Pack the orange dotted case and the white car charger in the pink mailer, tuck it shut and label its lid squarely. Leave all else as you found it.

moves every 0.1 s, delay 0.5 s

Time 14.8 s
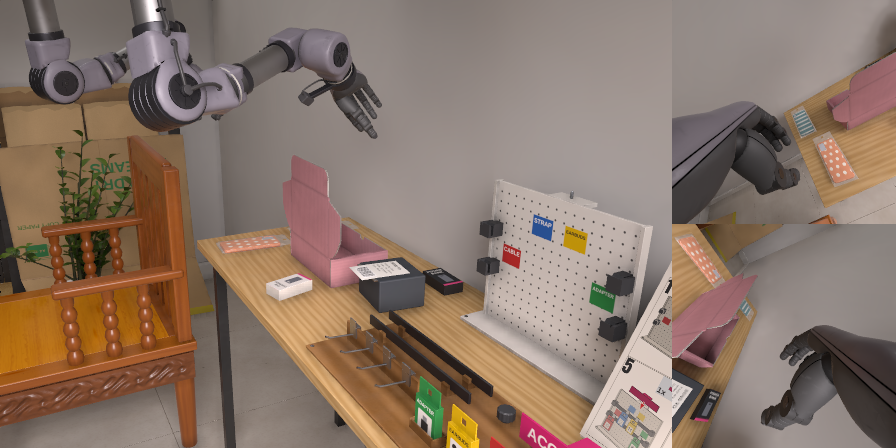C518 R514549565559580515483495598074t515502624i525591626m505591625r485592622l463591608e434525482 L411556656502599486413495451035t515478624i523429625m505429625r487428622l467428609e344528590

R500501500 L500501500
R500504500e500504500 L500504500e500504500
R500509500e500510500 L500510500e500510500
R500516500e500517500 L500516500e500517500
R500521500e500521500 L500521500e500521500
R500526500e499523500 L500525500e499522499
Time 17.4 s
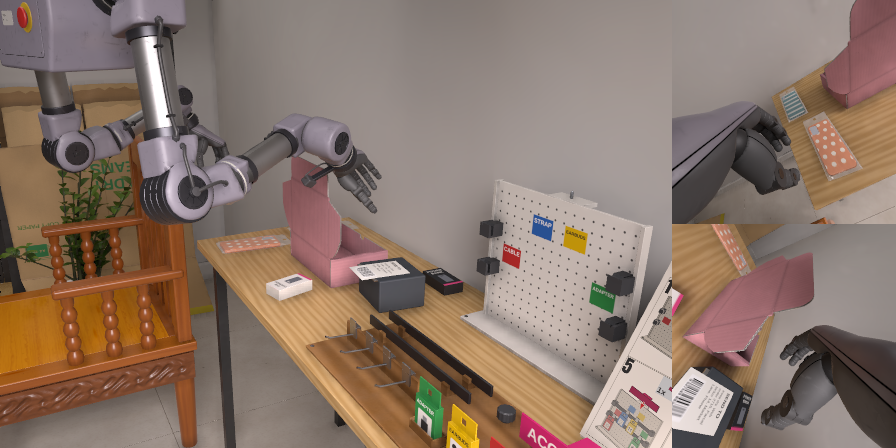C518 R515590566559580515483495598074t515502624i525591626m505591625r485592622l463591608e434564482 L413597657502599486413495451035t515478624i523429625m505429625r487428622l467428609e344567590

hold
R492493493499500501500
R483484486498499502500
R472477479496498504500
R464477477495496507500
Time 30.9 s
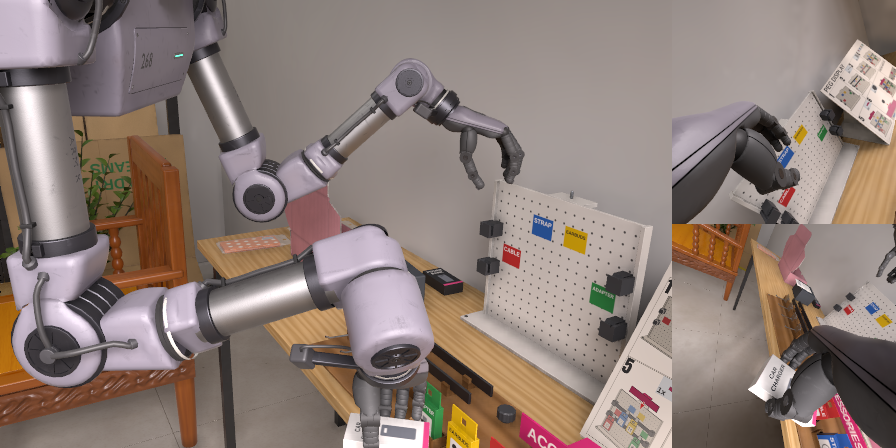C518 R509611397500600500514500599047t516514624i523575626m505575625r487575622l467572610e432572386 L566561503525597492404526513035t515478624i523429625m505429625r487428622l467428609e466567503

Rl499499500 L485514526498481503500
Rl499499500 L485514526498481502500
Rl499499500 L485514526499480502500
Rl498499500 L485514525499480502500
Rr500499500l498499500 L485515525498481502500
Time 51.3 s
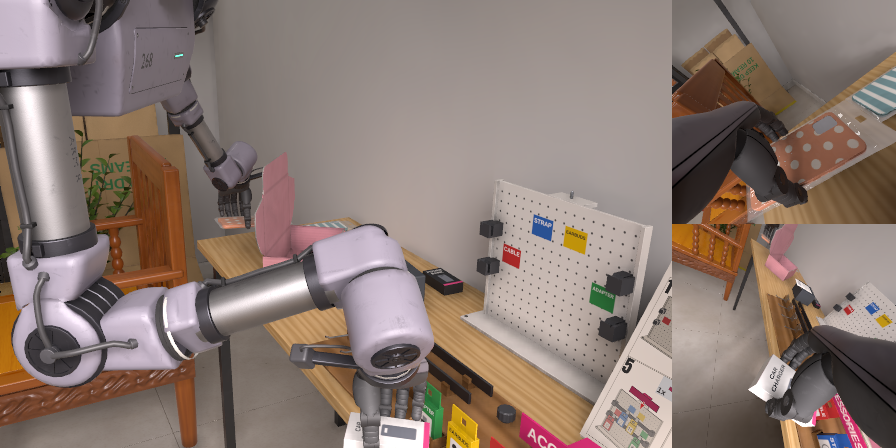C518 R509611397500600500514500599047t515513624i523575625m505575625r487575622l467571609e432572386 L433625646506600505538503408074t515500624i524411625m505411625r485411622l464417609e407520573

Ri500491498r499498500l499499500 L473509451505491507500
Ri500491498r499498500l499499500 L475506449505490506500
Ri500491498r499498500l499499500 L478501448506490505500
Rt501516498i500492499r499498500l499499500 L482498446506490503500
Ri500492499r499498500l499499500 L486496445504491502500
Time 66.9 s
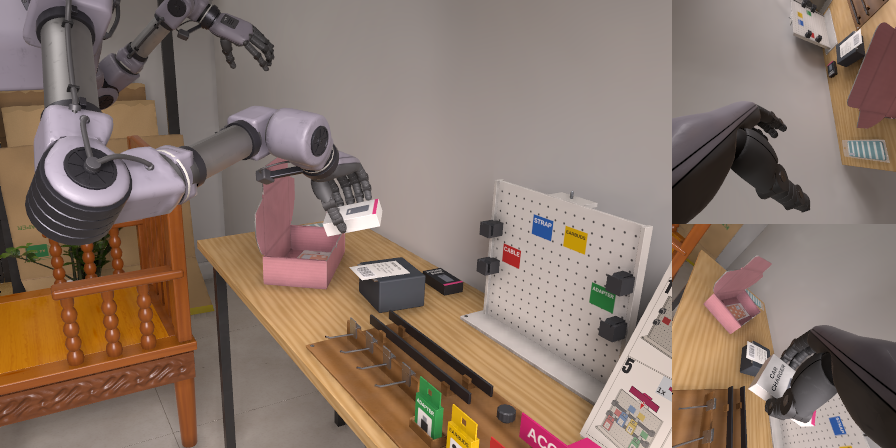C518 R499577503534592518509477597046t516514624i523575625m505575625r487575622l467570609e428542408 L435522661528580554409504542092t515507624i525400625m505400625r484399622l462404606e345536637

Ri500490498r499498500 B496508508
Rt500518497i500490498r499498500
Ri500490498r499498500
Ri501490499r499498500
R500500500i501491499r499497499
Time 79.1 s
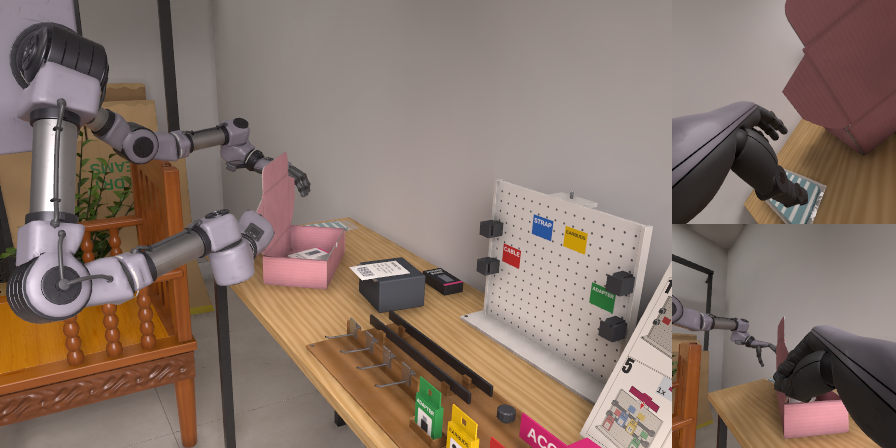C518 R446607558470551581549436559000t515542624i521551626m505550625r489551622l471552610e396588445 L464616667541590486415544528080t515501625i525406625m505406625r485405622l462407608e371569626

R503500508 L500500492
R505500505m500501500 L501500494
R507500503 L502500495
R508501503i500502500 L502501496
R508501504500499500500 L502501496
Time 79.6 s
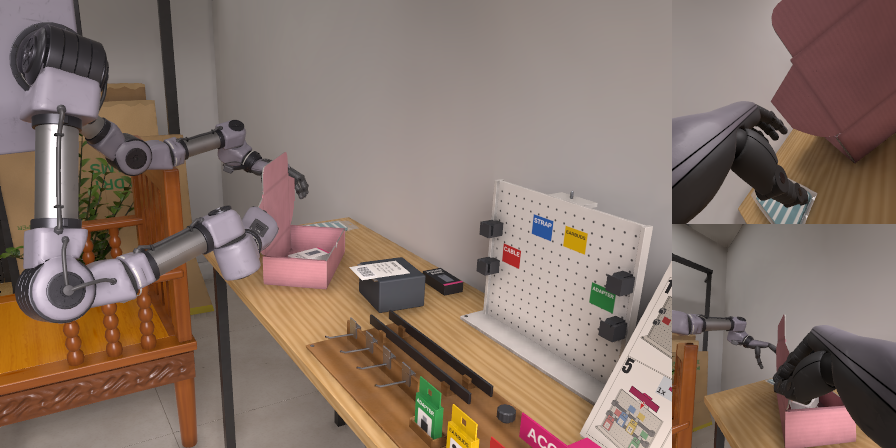C518 R448607564470551581549436559000t514539624i521549625m505549625r489551622l471552610e394593455 L463616661541590486415544528080t515501625i525406625m505406625r485405622l462407608e367576620

R509501505i500502500m500505502
R509501506501499500500t501505498 L501501496i500498500
R509501506
R510501506
R512502506500498500500i500501500 L500501496i500498500
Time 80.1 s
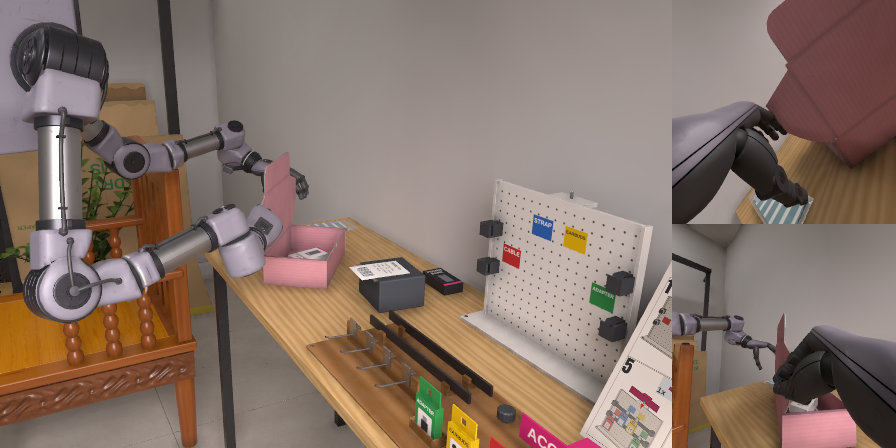C518 R450606566471551581549436559000t514538625i521548625m505545623r489551622l471552610e395594457 L464616659541590485414544527080t515501625i525407626m505406625r485405622l462407608e367577618

R513501504
R514501502
R510500501i500502500 Li500500499
hold
Ri500502500
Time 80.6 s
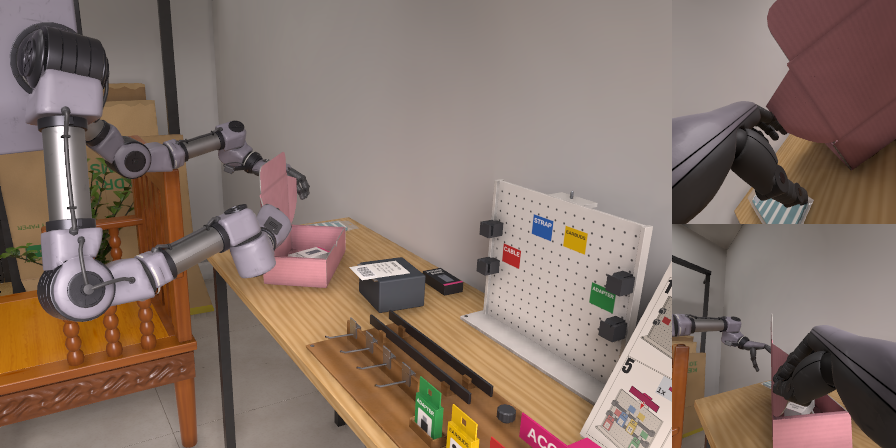C518 R455606567470550581549435558000t515538624i520548625m505545623r489551622l471552610e400594459 L464616659541590485414544527080t515501625i525406626m505406625r485405622l462407608e367577619

Ri500502500
Ri500502500m500502501
R508500513502498500500i500502500
R518500529504497499500i500502500
R515500522503497499500
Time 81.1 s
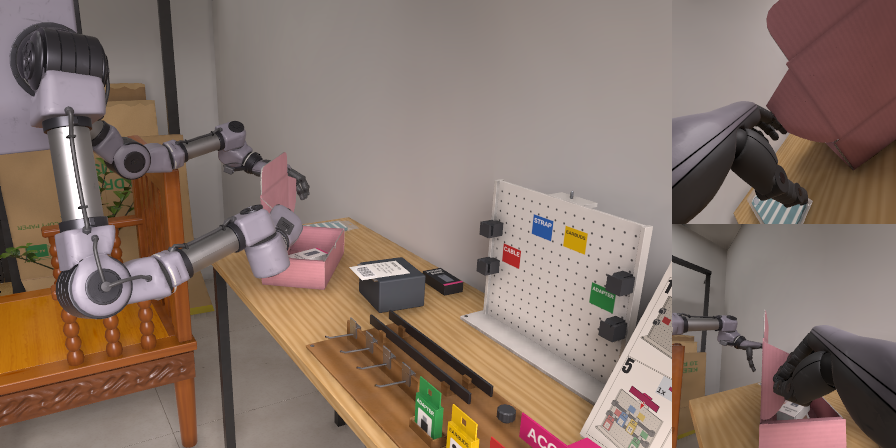C518 R460607568469550581548435559000t515538624i520548625m505547623r489551622l471552610e405594460 L464616658542590485415544528080t515501625i525406625m505406625r485405622l462407608e367577618

R502499496
R490501472t500504498i500502500m500502501
R486500464499500498500i500502500 Li500500501
R487499476499500492500i500502500
R489498491497500486500
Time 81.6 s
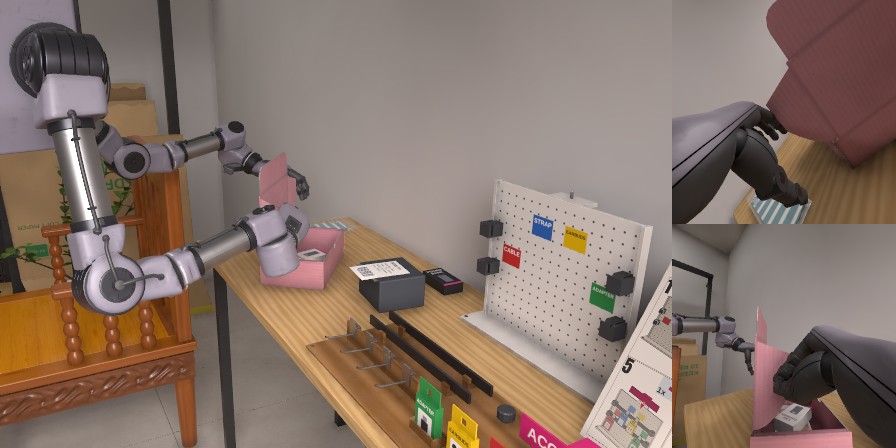C518 R464607575467548581546433558000t515538624i520548625m505547623r489551622l471552610e408596467 L464616658542590485415544528081t515501625i525405625m505406625r485405622l462407608e367577618

R489498501496500483500 Li500501500
R488497503496499481500i500503500
R488497503496499481500
R489498502496500481500
R489498503496500481500
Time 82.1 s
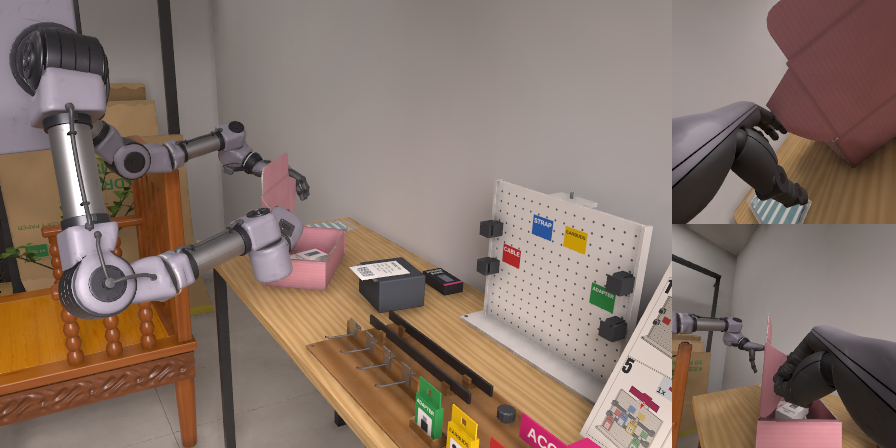C518 R460607564470551580540430559000t514538623i520548625m505549624r489551622l471552610e409592456 L464616658542590485415544528081t515501625i525405626m505406625r485405622l462407608e367577618

R489498503496500482500i500502500
R490498502496500483500i500502500
R492499501497500486500
R495499500498499491500
hold
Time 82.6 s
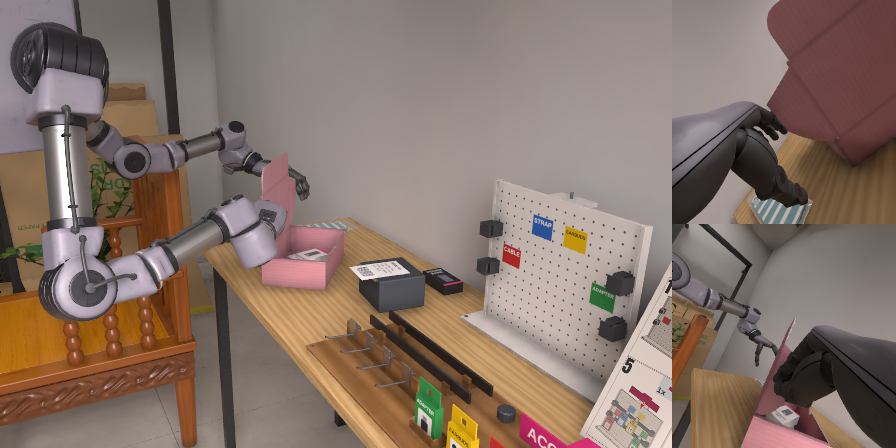C518 R455606565490564576516426565000t514538623i521548625m505549624r489551622l471552610e401593456 L464616658541590486415544528080t515501625i525406626m505406625r485405622l462407608e367577618

R500500500
hold
Rt501504499i501508502
Rt501505499
hold
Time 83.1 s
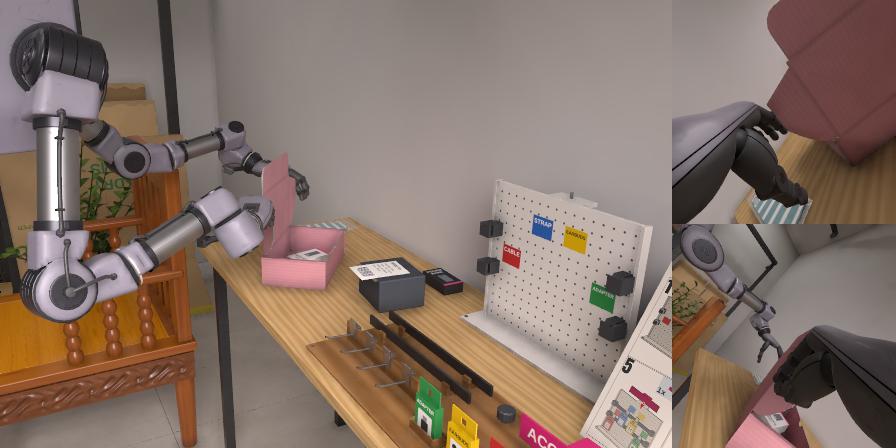C518 R451605566505569573498427569000t514538623i521548625m505549624r489551622l471552610e392595460 L464616658541590486415544528080t515501625i525406626m505406625r485405622l462407608e367577618

Ri501508502
Rt501504500i501509502
Ri501509502
Ri501509502
Ri501509502
Rt500503499i501510501
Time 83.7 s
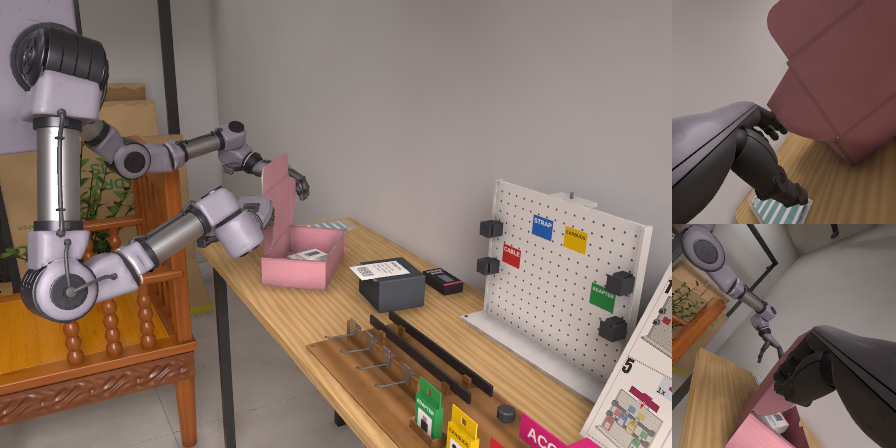C518 R451605566505569573498427569000t515540623i521552626m505549625r489551622l471552610e392595460 L464616658541590486415544528080t515501625i525406626m505406625r485405622l462407608e367577618

Ri501511501
Ri501514501
Ri501515500
Ri501511500
Ri501510499
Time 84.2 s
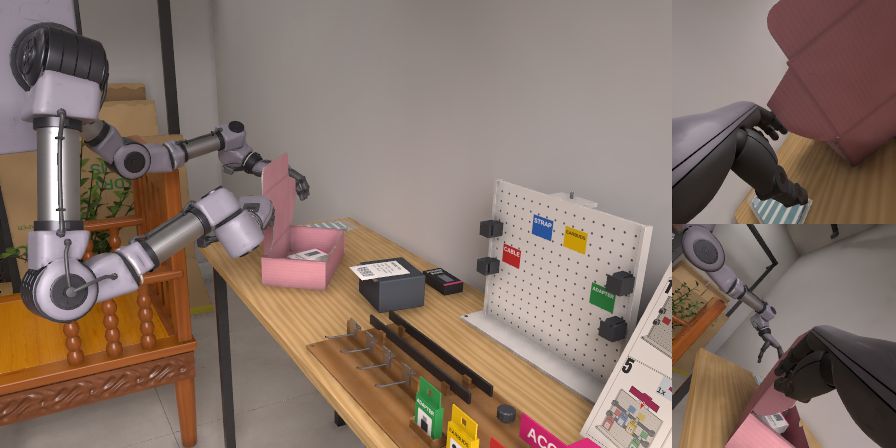C518 R451605566505569573498427569000t515542624i522563629m505550625r489551622l471552610e392595460 L464616658541590486415544528080t515501625i525406626m505406625r485405622l462407608e367577618

R501500500i501510499
R503500500i501513498 L500500501500501500500
R505500505i501514497
R505500512i501511497
R504500517i501510497
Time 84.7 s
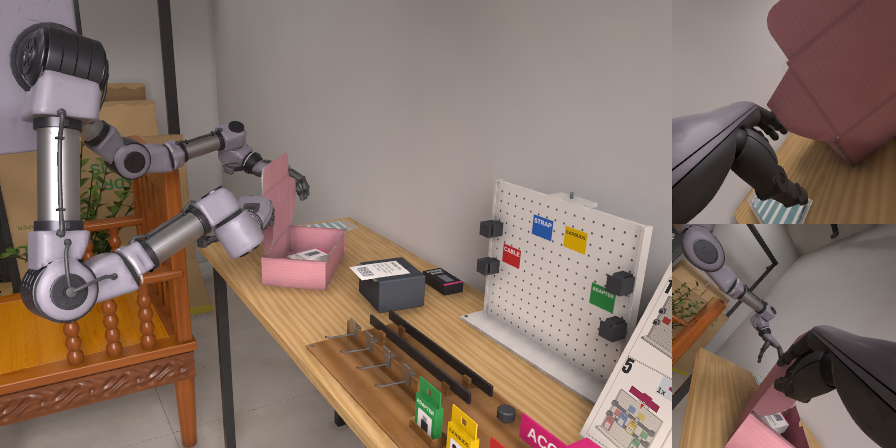C518 R451605566505569573498427569008t515543624i523581629m505550625r489551622l471552610e392595460 L464616658541590486415544528080t515501625i525406626m505406625r485405622l462407608e367577618

R503499519
R503500518
R503500518
R503500516
R502500514r500501500
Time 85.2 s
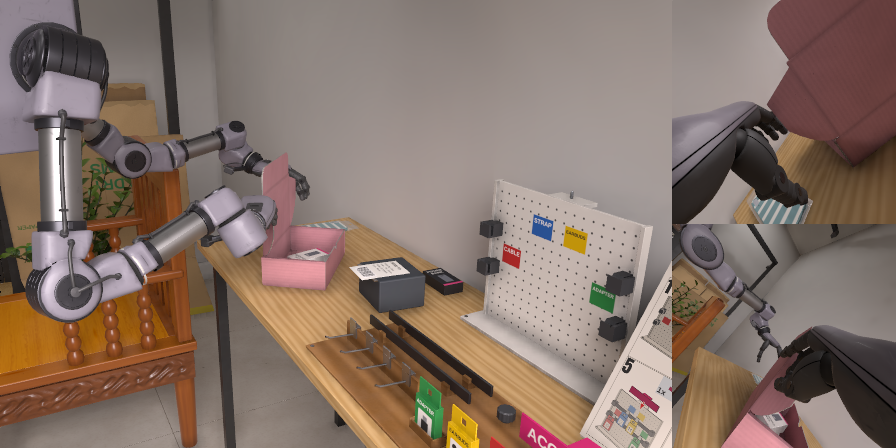C518 R453606568505569573498427569016t515543624i525597627m505550625r489551622l471552610e393596463 L464616658541590485415544529080t515501625i525406626m505406625r485405622l462407608e368577618

R502500511i500504499
R502500509i501506498r500501500
R502501506i501507497 L500500498
R501501504499500500500 Li500499499
Ri500501500 L500500495
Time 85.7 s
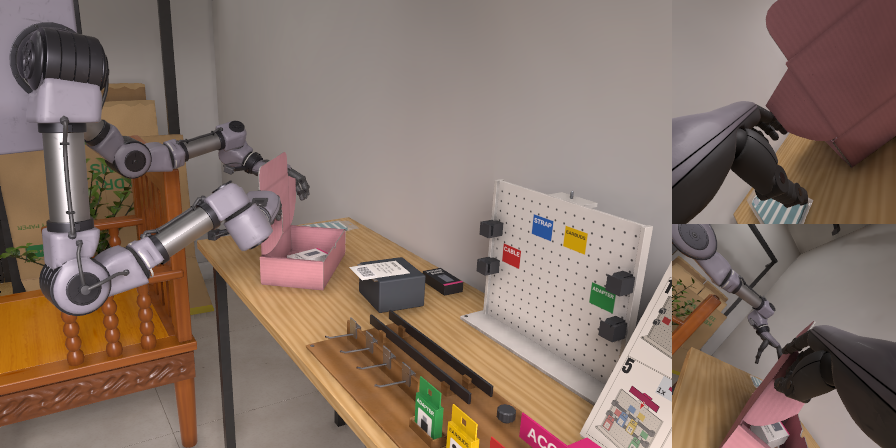C518 R454605577505568573498427569019t515543624i526603625m505550625r489549621l471552609e391599477 L464616658541590485415544529080t515501625i525406626m505406625r485405622l462407608e368577619

Ri500499500 L500500492
Ri500497501 L502500490
Ri499494502 L505501490i500498500
Ri499494502 L507501491
Ri499494502 L508500491i500498500
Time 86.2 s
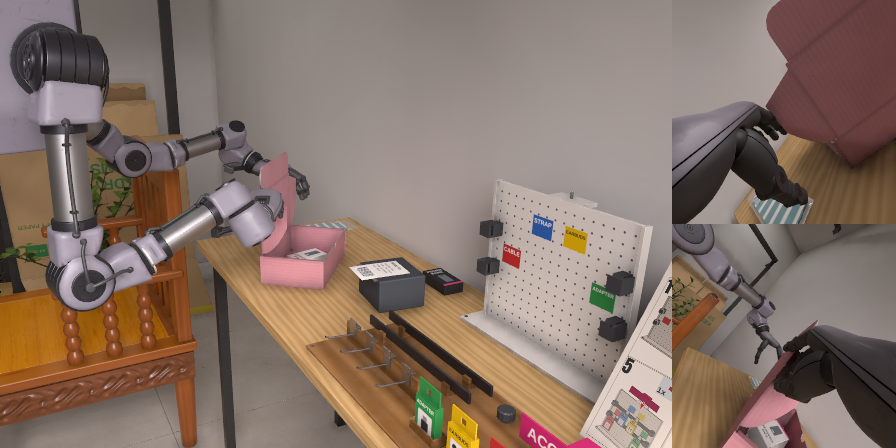C518 R455605580505568573498427569021t515542624i526608623m505548624r489551621l471552609e391600482 L464616659541590485415544528080t515501625i525407626m505406625r485405622l462407608e368576619

Ri499494502 L507500491i500498500
Ri499494502 L507500491
Ri500496501 L509501491
Ri500502499 L511500490
Ri501509497 L512500490
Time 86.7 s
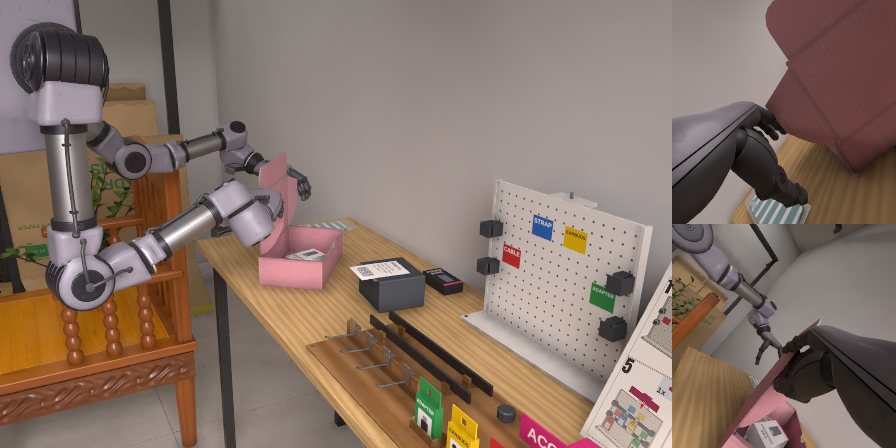C518 R455605580505569573497427569018t516542624i526604625m505546623r489551621l471552609e391600482 L466616656541590485415544528080t515501625i525406625m505406625r485405622l462407608e369577617

Ri501511497 L512500490
L509500492
R501500502i501510496 L505500495
Ri501507497
Ri500500501
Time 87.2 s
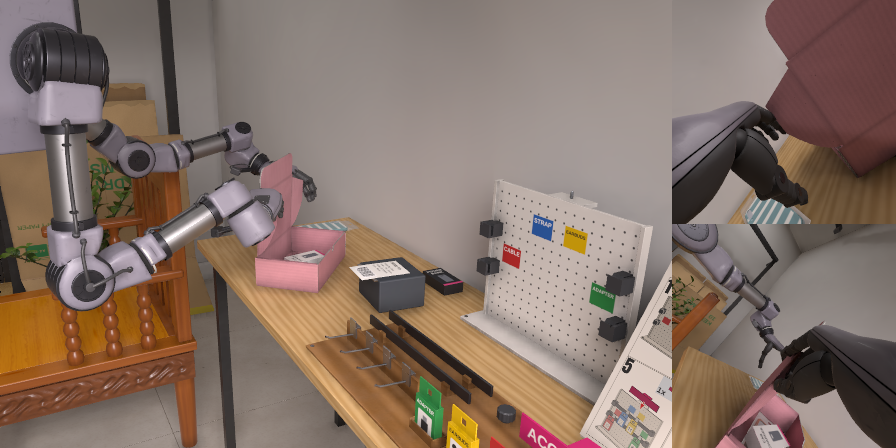C518 R455605580505569573497427569016t515541624i525598627m505547624r489551621l471552609e391600482 L470616653541590485415544528080t515501625i525406626m505406625r485405622l462407608e372576615

Ri499494502
Ri499494502 L500501496
Ri500498500m500502500
Ri500505498 L500500495
Ri500508496m500501500 L500500494
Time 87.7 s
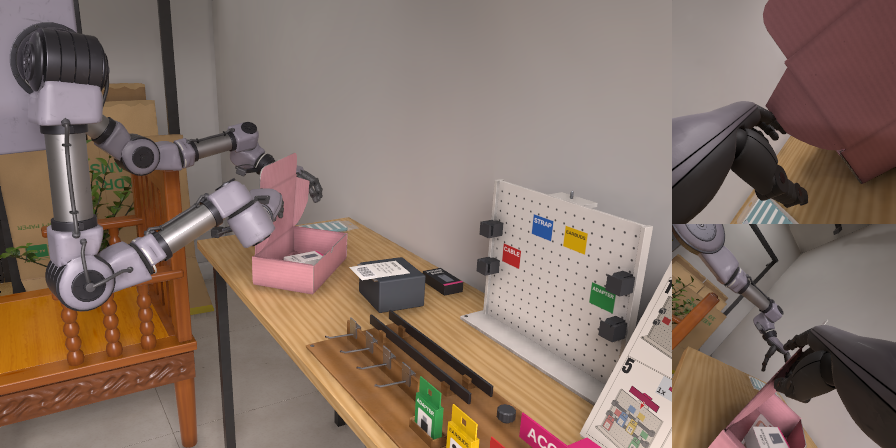C518 R455605580505568573497427569023t516543624i527612622m505549625r489551621l471552609e391600482 L473616651541590485415544528081t515501625i525405626m505406625r485405622l462407608e375574614

Ri500507497 Li500500499
Ri499503498m500498499
Ri499503498
Ri499503498
Ri499505498
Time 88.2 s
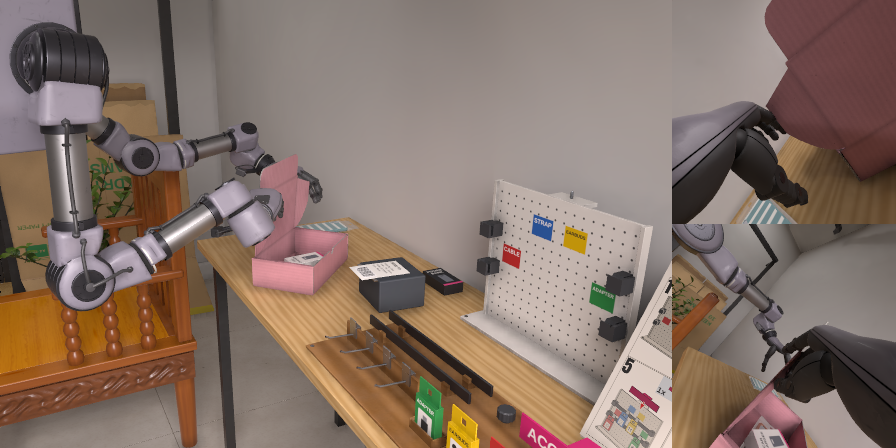C518 R455605580505568573497427569020t515542624i526606624m505549624r489551621l471552609e391600482 L473616651541590485415544528080t515501625i525405626m505406625r485405622l462407608e375574614

Ri499505497 Li500498500
Ri499505497 L500500497
Ri499502499m500498499 L500500496
Ri499503498 L501500494
Ri499503498 L501500494
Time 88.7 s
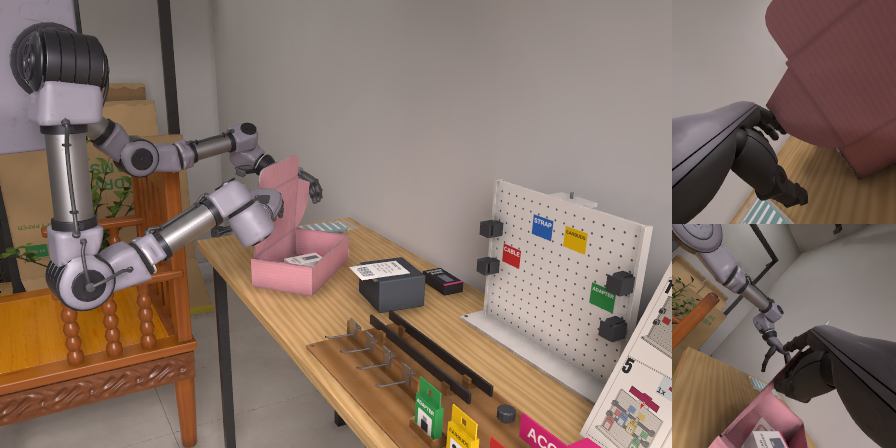C518 R455605580505568573497427569021t515542624i526609623m505549624r489551621l471552609e391600482 L473616650541590485415544528080t515501625i525407625m505406625r485405622l462407608e374575613

Ri499504498 L500500495i500499501
Ri499504498
Ri499505498
Ri499504498
Ri499504498
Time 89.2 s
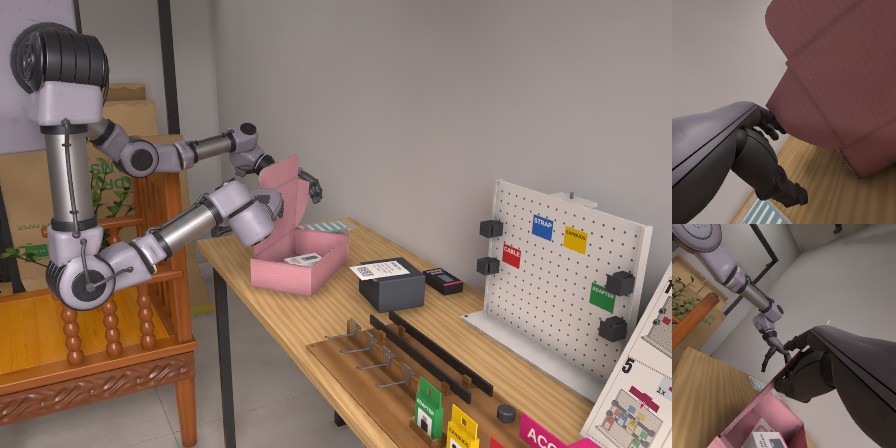C518 R455605580505568573497427569022t515542624i526611622m505548624r489551621l471552609e391600482 L473616649541590485415544528080t515501625i525406625m505406625r485405622l462407608e374575613

Ri499502499 L500500496i500500499
Ri499502499 L500500495
Ri499502499m500499500 L500500494i500500499
Ri499502499 L500501493
Ri499502499
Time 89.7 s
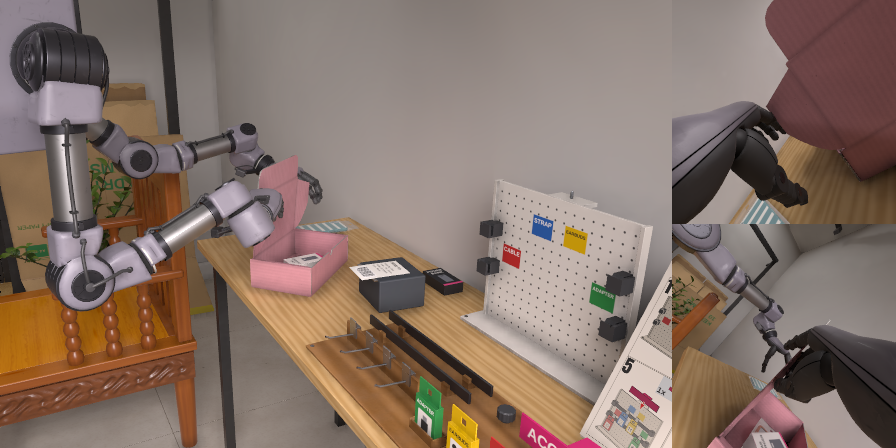C518 R455605580505568573497427569023t515542624i527612622m505548624r489551621l471552609e391600482 L474616649541590485415544528081t515501625i525405626m505406625r485405622l462407608e374576612

Ri499502499
Ri499502499 L500500496
Ri499502499
Ri499502499
Ri499502499
Ri499502499 L500500495i500498500
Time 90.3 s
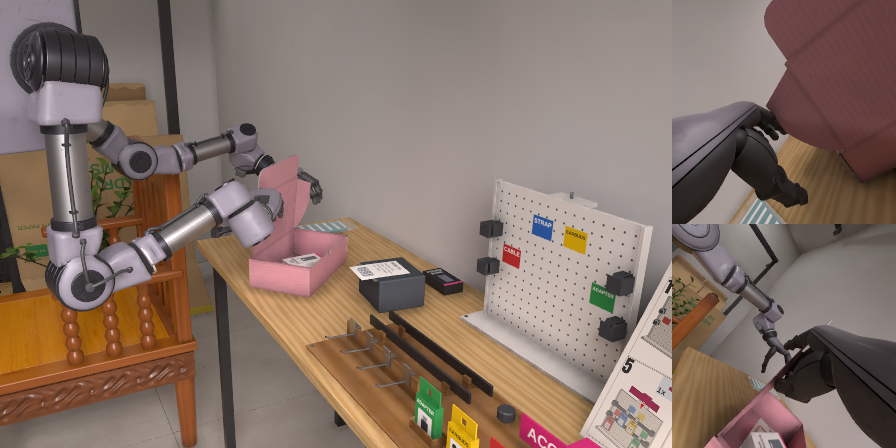C518 R455605580506568573497427568023t515542624i527612622m505548625r489551621l471552609e391600482 L474616648541590485414544528080t515501625i525406625m505406625r485405622l462407608e374576611

Ri499502499m500500499 L500500493
Ri499502499
Ri499502499m500501500 L499501494
Ri499502499
Ri499502499
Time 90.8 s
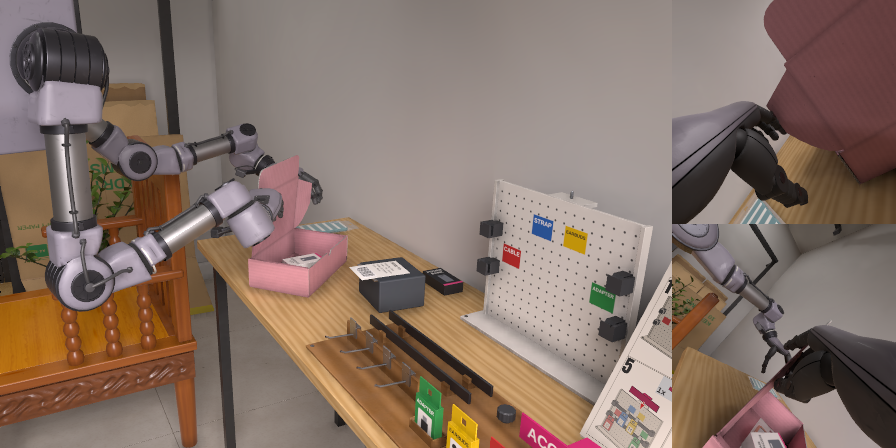C518 R455605580506568573497427568022t515542624i527612622m505548625r489551621l471552609e391600482 L474616647541590485414544528080t515501625i525406625m505406625r485405622l462407608e374577611

Ri499502499m500499500
Ri499502499
Ri499502499m500499499
Ri499502499 L507501495501506499500
Ri499503499 L517504490501512499500
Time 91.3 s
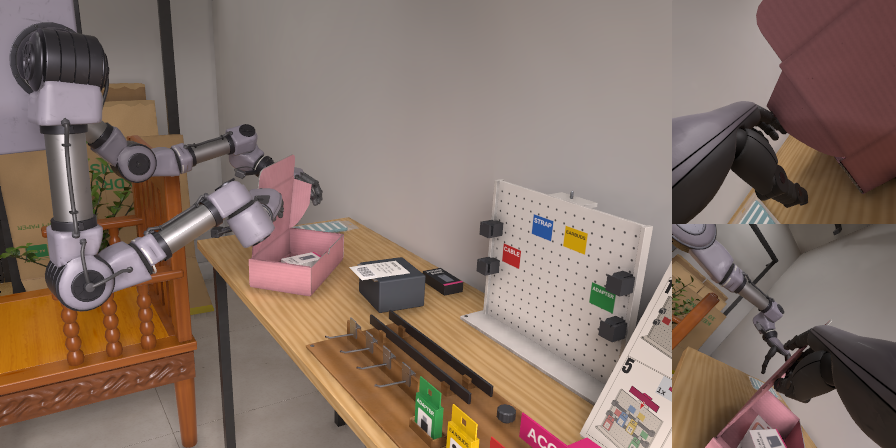C518 R455605580505568573497427568023t516542624i527612622m505548625r489551621l471552609e391600482 L474616646541590485414544528080t515501625i525406625m505406625r485405622l462407608e374577610

Ri499503499 L519503486501512499500
Ri499502499 L513501484500508500500i500500499
Ri498499500 L505502482500506500500i500501500
Ri498499500 L502501483500507500500
Ri499501500 L501500484501507500500
Ri499504498 L500500486501507500500
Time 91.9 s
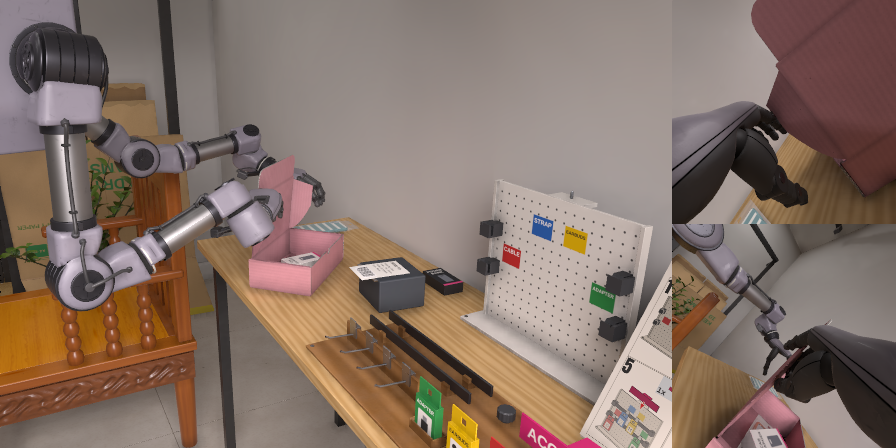C518 R455605580505569573497427569023t515542624i527612622m505548625r489551621l471552609e391600482 L476617644540590483417544535081t515501625i525405625m505406625r485405622l462407608e378573612

Ri499504498 L498501497500505500500
Ri499501499 L496500516
R499500496i498500500 L492497531500499501500
R498500489i499499501 L488493536501496501500
R496500483i499500500 L483490529501493502500i500499500
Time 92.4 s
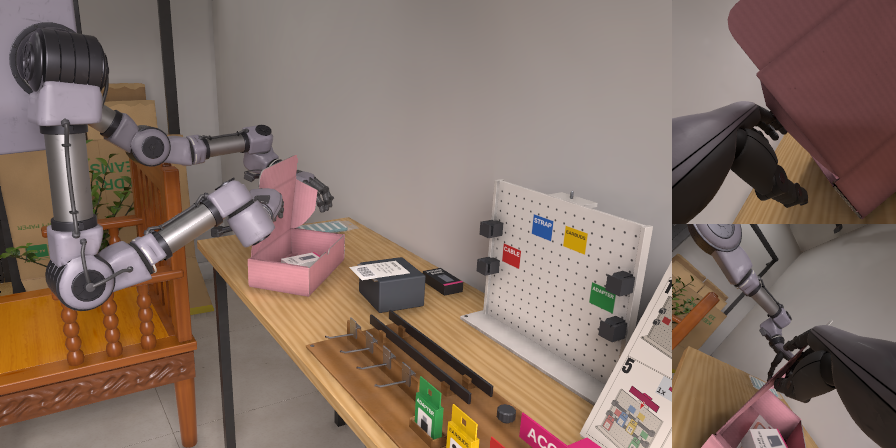C518 R455605581505569572497428569022t516543624i526611622m505548624r489551621l471552609e391600482 L480617636538590478422544545080t515501625i525406625m505406625r485405622l462407608e383568612

R496500481i499500500 L480486519501491503500
R496500481i499500500 L484488510501492503500i500500501
R496501481500501501500i499500500 L492494505i500501500
R495500479501503502500i499500500 Li500501500
R493501476501505504500i499500500
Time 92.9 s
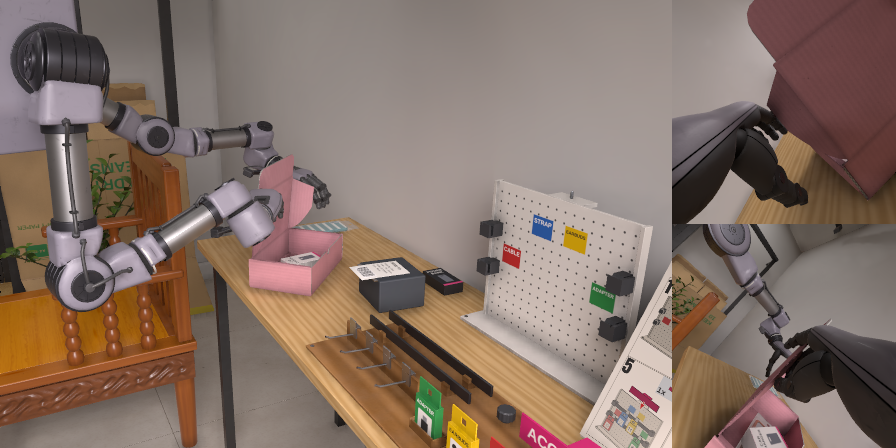C518 R455605579505569572497428569023t516543624i527614621m505549625r489551621l471552610e391599479 L477616644536590477423543547080t515501625i525406625m505406625r485405622l462407608e383563619

R490501476502507505500i499500500
R490502477502508505500i499499500
R493501484501506504500i499499501
Ri499499500
Ri499499500
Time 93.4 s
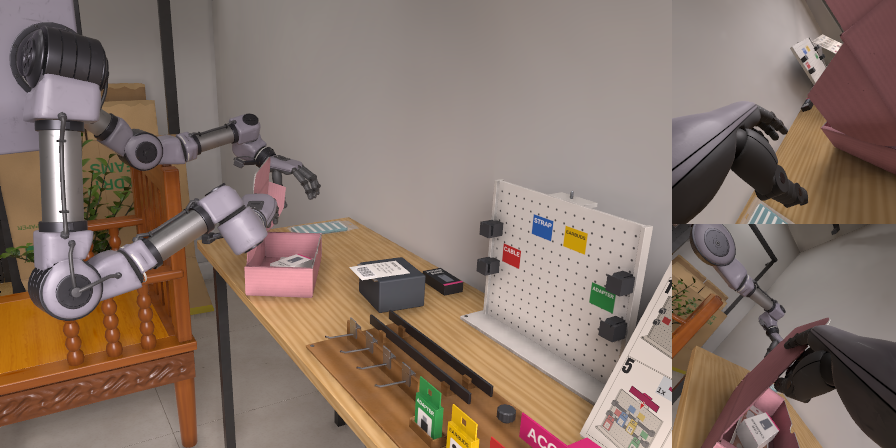C518 R453605569506569572500428569023t515543624i527613621m505549625r489551621l471552609e391596465 L471612650536592482417540540080t515501625i525406626m505406625r485405622l462407608e376571617

Ri499499500
Ri499500500m500498499
Ri499500501
R502500506500499500500i499499501 L496500507500498500500
R505500513500497499500i499499501 L490500517500494499500
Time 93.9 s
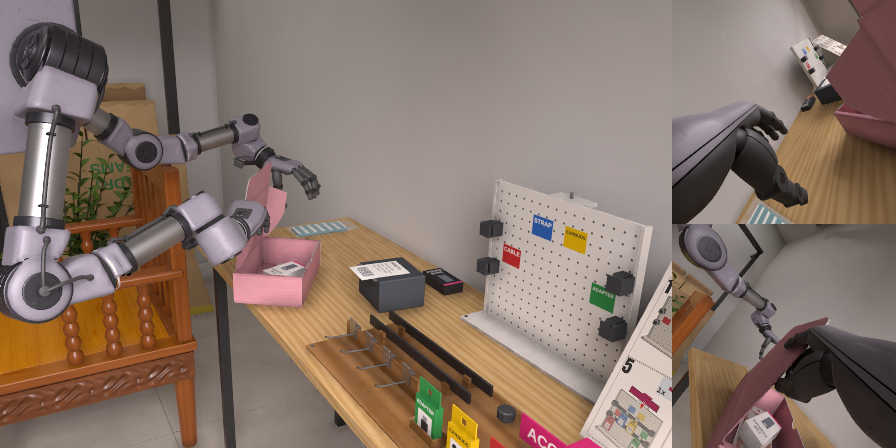C518 R449606559509568573511427567023t515543624i527613621m505549625r489551621l471552610e386591452 L471612650536592482417540540080t515501625i525406626m505406625r485405622l462407608e376571617

R506500520500496499500i499498501 L486500525500491499500
R507500522500496499500i499499500 L485500527500491499500
R507500521500497499500i499499501 L490500518500494499500
R508499520500496499500i499500500
R507499520500496499500i499501500
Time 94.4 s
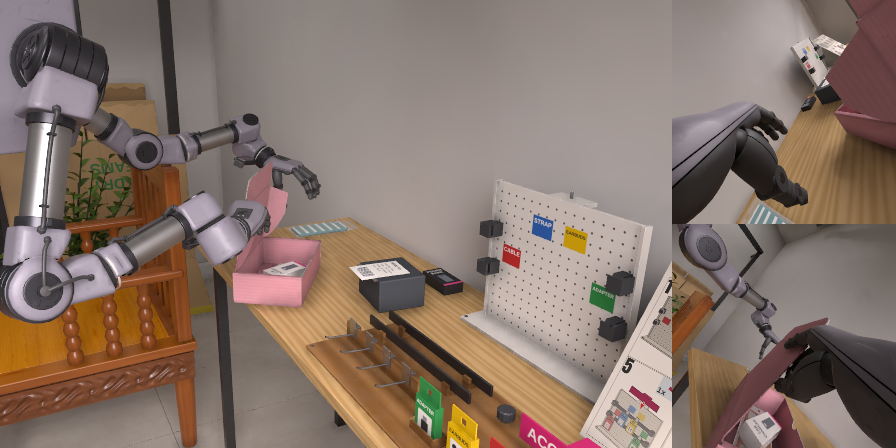C518 R450606560508568573510427568023t515543624i527614621m505549625r489551621l471552609e386592453 L471612650536592482417540539080t515501625i525406626m505406625r485405622l462407608e376571617

R507499520499496499500i499500500
R507500520499496499500i499499500
R507499520500496499500i499499501
R507499520500496499500i499500500
R507499520500496499500i499501500
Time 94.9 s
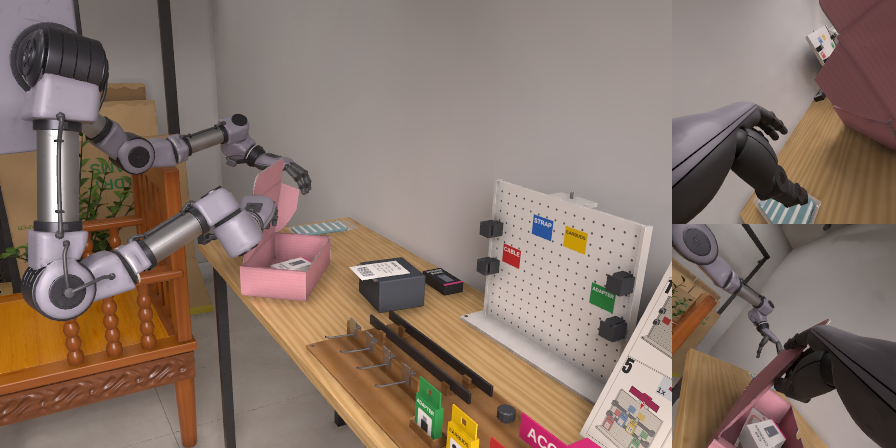C518 R453606570505568573504427568023t515543624i527612621m505549625r489551621l471552610e390597468 L465612660539591486414541529080t515501625i525406626m505406625r485405622l462407608e370574620

R507500520499496499500i499500500
R506499520499496499500i499500500
R504499514500497499500i499499501
R502500507i499500500
Ri499499500
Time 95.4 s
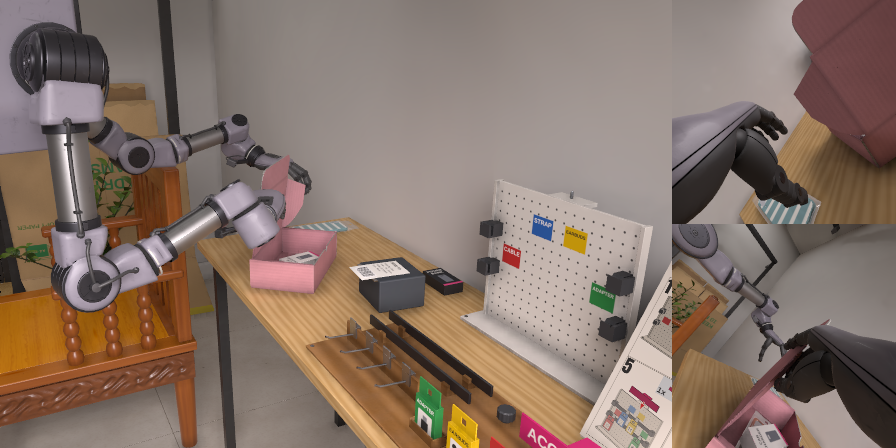C518 R456605581502568573497427568022t515543624i527612621m505549625r489551621l471552610e394600482 L465612660539591486414541529080t515501625i525406626m505406625r485405622l462407608e370574620

R500500499i499500500
Ri499502499
Ri499504498
Ri499502499
R501500499i499502499
